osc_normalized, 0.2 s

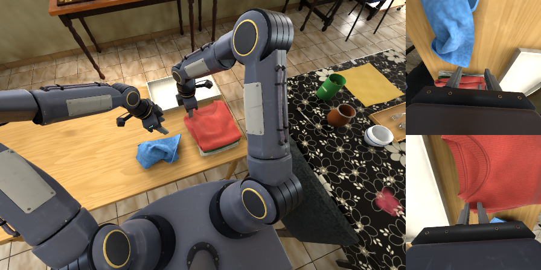R 499 -122 70, -5 0 -100, -100 -1 5, 17. L 449 2 102, 0 -34 -94, 100 1 0, 53. Base. Camera 35 -21 725, 45 -16 -88, -33 -94 0

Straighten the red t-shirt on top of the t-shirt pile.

[0.022, -0.005, 0.012, -0.005, 0.060, -0.001, 0.45, 0.000, 0.000, 0.000, 0.000, 0.000, 0.000, 0.04, 0.000, 0.000, 0.000]
